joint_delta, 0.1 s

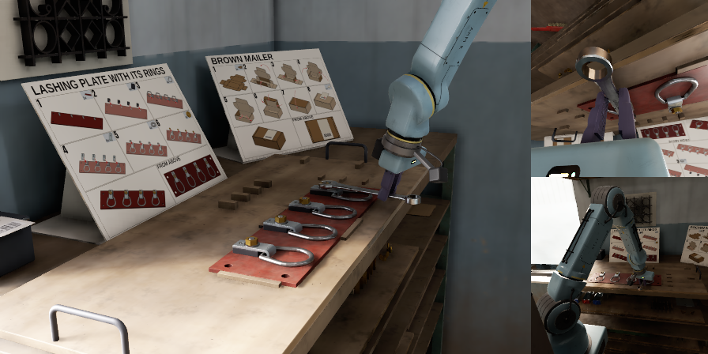R joints 35 34 8 119 -5 13 -15, 501 -227 866, 28 -7 -96, 26 97 0, 16. Torso joints 493. Base. Camera 256 816 1187, 41 -87 -26, -91 -42 -2

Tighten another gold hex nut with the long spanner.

R510495504512499493495484 B500500500
